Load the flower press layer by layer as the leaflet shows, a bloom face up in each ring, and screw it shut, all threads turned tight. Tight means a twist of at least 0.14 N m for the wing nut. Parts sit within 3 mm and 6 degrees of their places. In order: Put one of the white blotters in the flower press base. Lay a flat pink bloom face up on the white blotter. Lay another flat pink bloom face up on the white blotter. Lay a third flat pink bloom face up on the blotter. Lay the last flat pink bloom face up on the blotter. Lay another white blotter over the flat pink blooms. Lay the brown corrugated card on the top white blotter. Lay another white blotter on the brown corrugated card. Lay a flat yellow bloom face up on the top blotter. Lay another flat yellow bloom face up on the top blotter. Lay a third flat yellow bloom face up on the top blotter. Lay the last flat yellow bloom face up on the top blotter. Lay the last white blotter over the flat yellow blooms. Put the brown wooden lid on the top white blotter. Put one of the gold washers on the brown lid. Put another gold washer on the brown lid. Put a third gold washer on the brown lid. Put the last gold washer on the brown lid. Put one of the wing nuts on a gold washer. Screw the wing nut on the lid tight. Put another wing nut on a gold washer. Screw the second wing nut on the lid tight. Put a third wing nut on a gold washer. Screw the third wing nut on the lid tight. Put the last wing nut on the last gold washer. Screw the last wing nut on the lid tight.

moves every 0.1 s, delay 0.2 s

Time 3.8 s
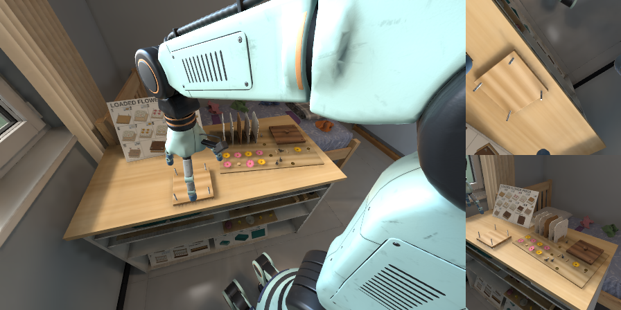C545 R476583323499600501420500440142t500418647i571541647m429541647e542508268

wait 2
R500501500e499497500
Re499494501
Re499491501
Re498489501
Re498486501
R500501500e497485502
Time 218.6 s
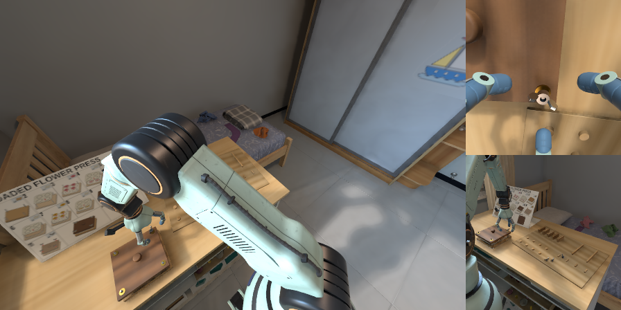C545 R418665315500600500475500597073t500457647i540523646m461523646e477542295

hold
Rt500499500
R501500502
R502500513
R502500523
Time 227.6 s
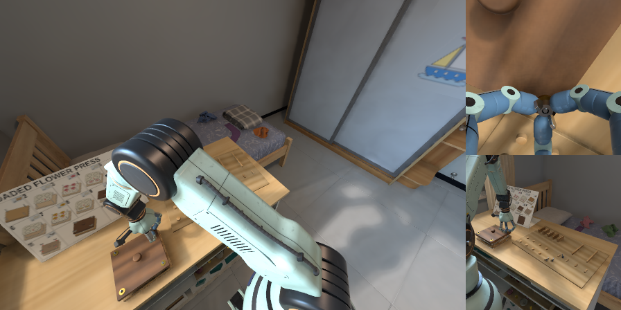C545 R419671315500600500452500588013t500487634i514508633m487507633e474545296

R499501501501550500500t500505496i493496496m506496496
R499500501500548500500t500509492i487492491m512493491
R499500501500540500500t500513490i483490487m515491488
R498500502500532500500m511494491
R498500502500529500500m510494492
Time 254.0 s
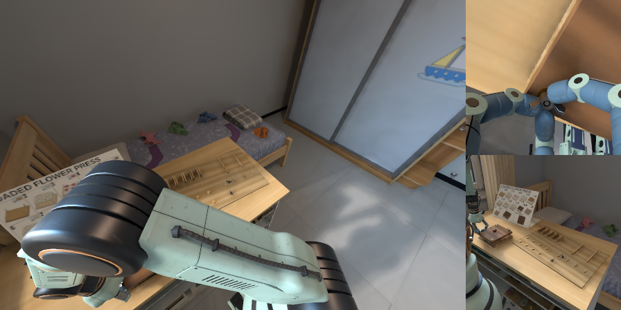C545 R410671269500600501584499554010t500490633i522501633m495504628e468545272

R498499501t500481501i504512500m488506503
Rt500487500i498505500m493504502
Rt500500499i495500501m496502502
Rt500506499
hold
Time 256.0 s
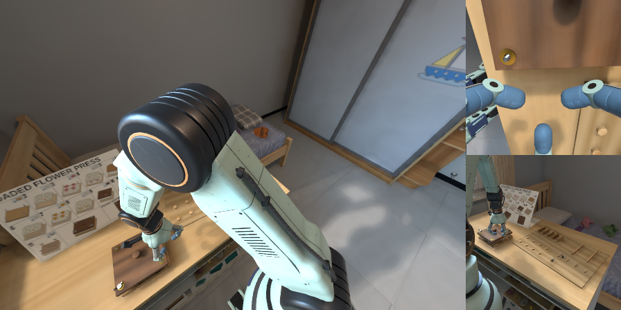C545 R442663304499600499492500600037t500473632i523513633m477513633e489529291

R535505538501465500500
R534506538500465500500
R534507538500465499500
R533509538501465500500
R533510537501465500500
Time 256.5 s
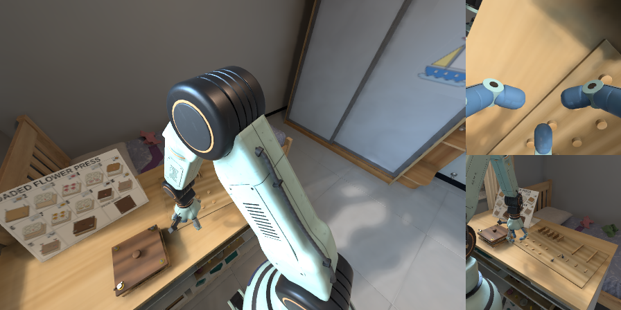C545 R462665326499600499431500572037t500473632i523513633m477513633e498528302

R533510537500466500500
R533511538500465500500
R534511538501465500500
R534511538501465500500
R533510537501465500500
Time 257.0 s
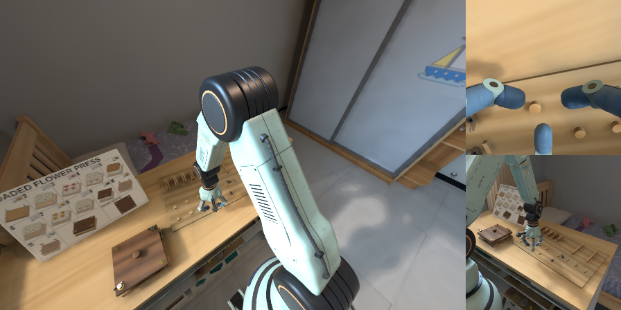C545 R480670347499600499401499515037t500473632i523513633m477513633e505531315

R530510534501468499500
R524508527501475499500
R517506519501482500500
R509503510501490500500
R503501504
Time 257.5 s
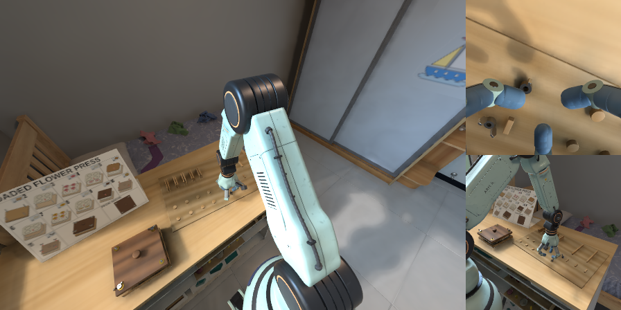C545 R497675366500600499410499456037t500473632i523513633m477513633e513538327

hold
hold
R499510500500499500500
R499520499
R500521499
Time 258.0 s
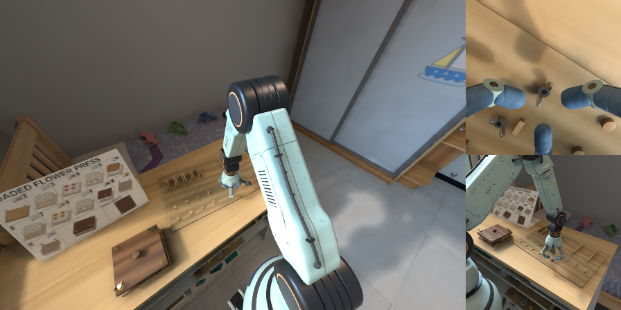C545 R500676369500600500414500448037t500473632i523513633m477513633e515539328

R500516500
R500509500
hold
Rt500504501i496498501m504498501
hold
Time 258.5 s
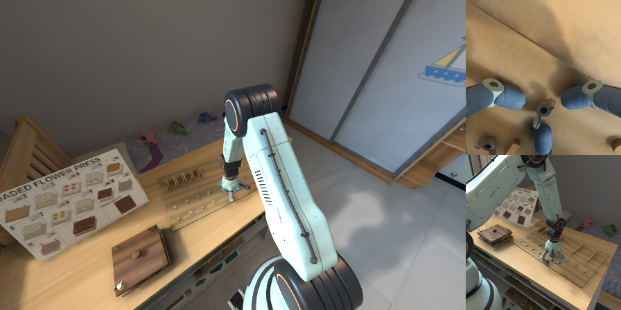C545 R499685369500600500415500448037t500473632i523513632m477513632e513544333

Rt500504500i496498500
R500503499t500503500i496498500m504498500
Rt500503500i496498500m504498500
Rt500503500i496498500m504498500
Rt500503501i496498501m504498501
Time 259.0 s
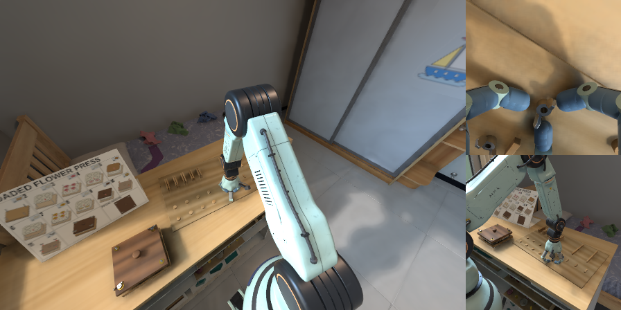C545 R499685369500600500415500448027t500478632i518511632m481511632e513544333

Rt500503501i497498501m503498501
Rt500503501i497498501m503498501
Rt500504500i496498500m504498500
Rt500504500i496498500m504498500
Rt500499500i496498500m504498500
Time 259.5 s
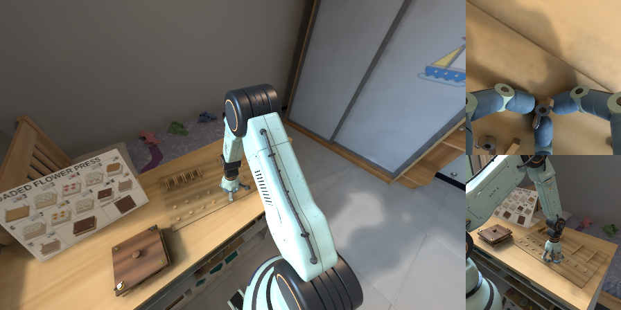C545 R499685369500600500415500448016t500483632i513508632m487508632e513544333

Rt500499500i500499500m500499500
Rt500503498i496497497m503498497
Rt500507496i492495494m507496494
Rt500509496i490494493m510495493
Rm509495494
